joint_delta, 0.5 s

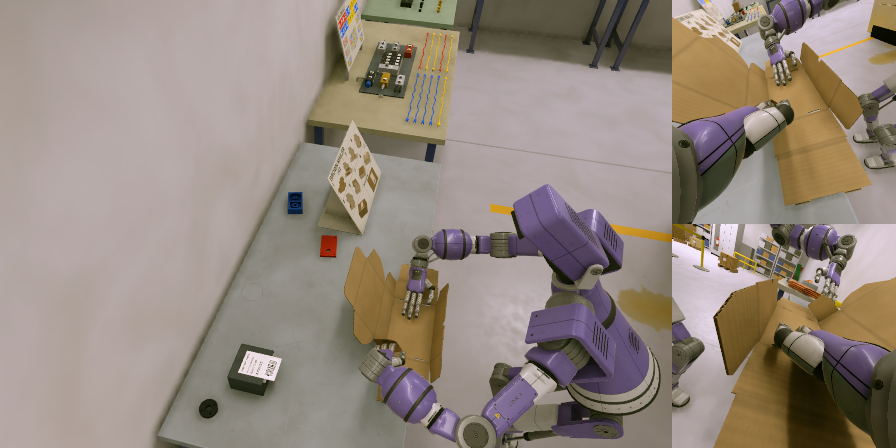R joints 69 26 -43 69 93 -82 -71, 480 -73 745, -21 19 -96, -6 98 21, 46, tips 57 91 68, 27 146 93, 4 158 96, -18 151 90. L joints 71 59 -39 87 97 -85 -46, 463 301 847, -26 4 -96, -36 92 14, 43, tips 60 -92 69, 31 -146 93, 4 -153 102, -18 -145 97. Torso joints 386. Base. Camera 327 1020 2202, 30 -64 -71, -90 -44 2

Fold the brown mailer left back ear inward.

R507497481491472498523485t498500499i500496505m498489513r497490513 L520444461520479501539499t500500499i495502502m503498498r500501501 B500500500
